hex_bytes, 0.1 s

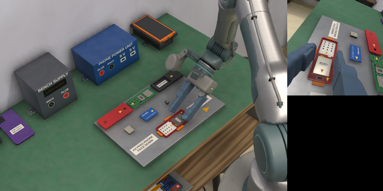R 2 1118 1033, -65 57 -50, -65 -7 76, 40. Camera 1173, -6 71 70, 100 9 0

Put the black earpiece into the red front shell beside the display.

81F82A7EE800800800C28
